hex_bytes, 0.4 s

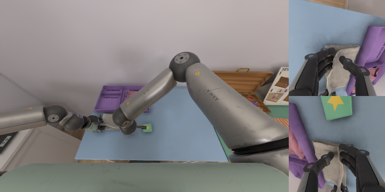R -95 632 240, -10 93 34, -4 34 -94, 14, tips 0 -16 145, 23 14 147, 0 15 147, -23 18 147. L -292 634 255, 11 93 34, 0 -34 94, 12, tips 0 15 145, 23 -13 147, 0 -14 146, -23 -14 147. Base. Head 0 52. Camera 1452, 0 79 62, 100 0 0

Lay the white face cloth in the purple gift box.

8028277DF800800800A9C8007C480480087380380083B8008008768017FB7CF7D6800800800AAC80085480180078E7FF8007A27FE800789800800800800800800
